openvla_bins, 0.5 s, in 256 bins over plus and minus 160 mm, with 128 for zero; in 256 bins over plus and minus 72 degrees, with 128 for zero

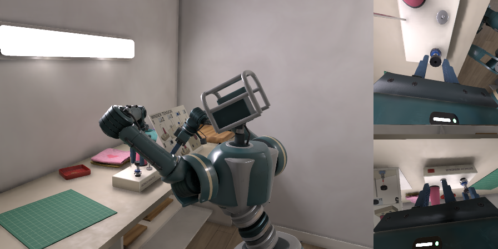R -62 128 1364, -54 79 28, -18 21 -96, 31. L -209 157 1283, -3 98 21, 87 13 -48, 35. Base. Camera 553, 3 -98 -21

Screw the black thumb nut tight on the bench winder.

128 128 128 128 128 128 71 128 128 128 128 127 128 66 128 128 128
